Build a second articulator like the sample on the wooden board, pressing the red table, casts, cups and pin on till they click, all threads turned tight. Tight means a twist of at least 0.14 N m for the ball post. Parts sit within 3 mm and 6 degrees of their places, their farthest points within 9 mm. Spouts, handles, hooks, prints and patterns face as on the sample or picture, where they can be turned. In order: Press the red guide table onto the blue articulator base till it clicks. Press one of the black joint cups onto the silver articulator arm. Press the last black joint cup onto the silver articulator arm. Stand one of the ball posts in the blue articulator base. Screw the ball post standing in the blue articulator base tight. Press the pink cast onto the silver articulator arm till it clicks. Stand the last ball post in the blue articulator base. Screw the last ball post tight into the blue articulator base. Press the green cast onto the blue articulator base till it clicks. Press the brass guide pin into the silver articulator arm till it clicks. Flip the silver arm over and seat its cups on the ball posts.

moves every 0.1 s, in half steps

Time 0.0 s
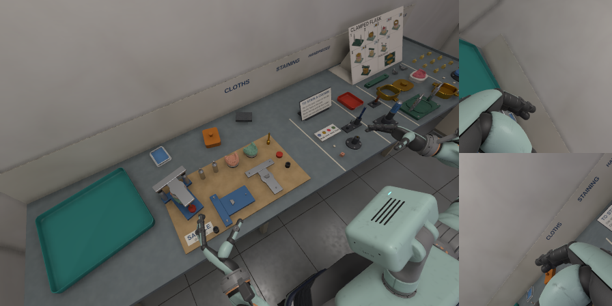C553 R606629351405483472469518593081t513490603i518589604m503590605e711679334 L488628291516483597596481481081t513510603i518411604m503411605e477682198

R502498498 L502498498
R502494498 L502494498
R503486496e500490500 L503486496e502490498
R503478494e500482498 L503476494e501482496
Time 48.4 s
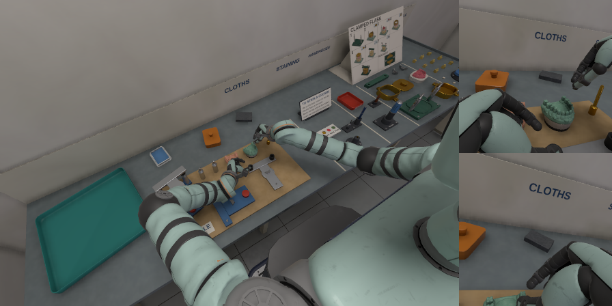C553 R516681397453588500501500600005t513527604i513552605m506537562e606652345 L505690370569560540551499414016t516480604i513441605m505463557e456612291

L502480498t497501501m500500504
Li499499501m500501503
Lt499500500
Lt499500500
Lm500500501
Lt499503501i501496501m500500505
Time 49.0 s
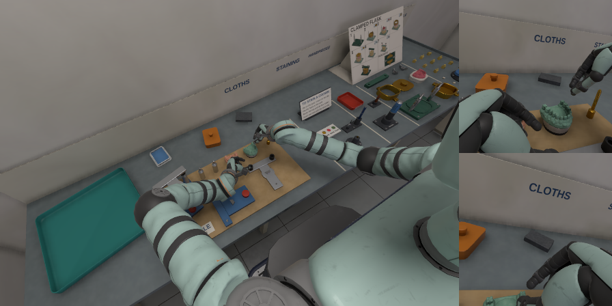C553 R516681397453588500501500600005t513527604i513552605m506537562e606652345 L505687370569560540551499414017t513481604i512440606m505464562e455610291

Lt499512501i501487501m499497518
Lt500522500i503478500m498480535
Lt500525498i506477498m500454538
Lt500520497i505483497m501453526
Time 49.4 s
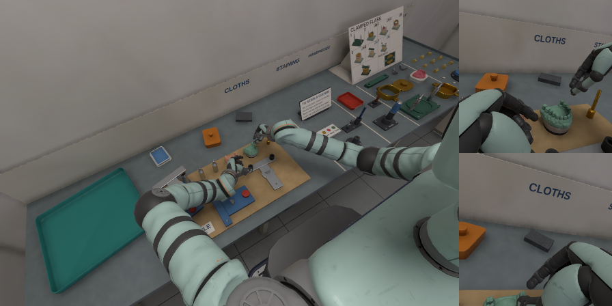C553 R516681397453588500501500600005t513527604i513552605m506537562e606652345 L505687370569560540551499414052t513499605i515420606m504449596e455610291

Lt500511498i505491498m502462510
hold
hold
hold
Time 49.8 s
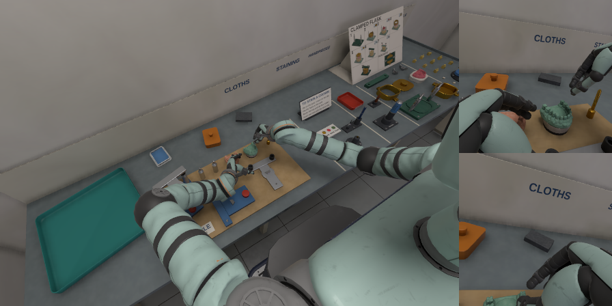C553 R516681397453588500501500600005t513527604i513552605m506537562e606652345 L505687370569560540551499414081t512510603i520411604m506411606e455610291

hold
L496496497500496502500t500493502i500502501m500502500
L492496497500490502500t500487501i500508501m500508499
L487494496502482500500t500485501i500512501m500511500
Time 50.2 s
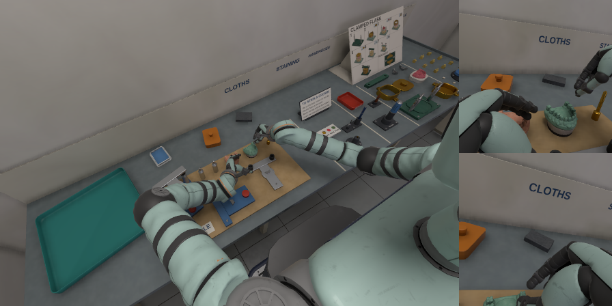C553 R516681397453588500501500600005t513527604i513552605m506537562e606652345 L503687370566561544555500417074t513502605i520416606m506415605e455610291

L481494492502476498500t500489500i500512500m500511500
L475494491500470500500t500491500i500510500m500512500e498496500
L473492491500466500500t500489500i500511500m500512500e503492508
L473492491500466500500t500487500i500512500m500512500e502498504
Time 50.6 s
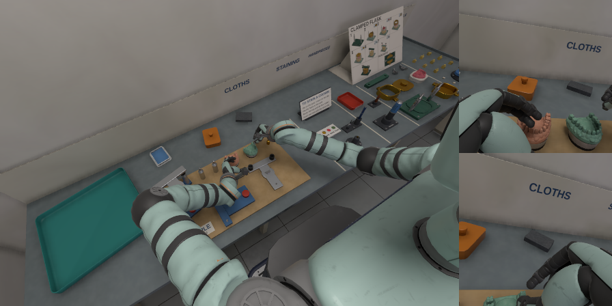C553 R516682397453588500501500600005t513527604i513552605m506537562e606652345 L498686369557560556571499429051t513491605i520428606m506428605e455609291

L473494491500466500500i500511500m500512500
L473494491502466500500t500496499i500502499m500503499
L475494491502464500500t502479494i499510498m500512497
L473492491500464502500t500500499i500501500m500501500
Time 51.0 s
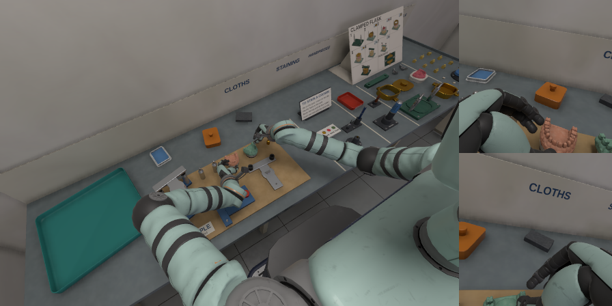C553 R516681397453588500501500600005t513527604i513552605m506537562e606652345 L490685368537560571589499454023t513475603i520440604m506440604e454612289

L473494491500466502500t501484496i499510499m500509498
L473494493502466500500t499509502i500499501m500498501
L475494493502466500500
L475492493500466500500
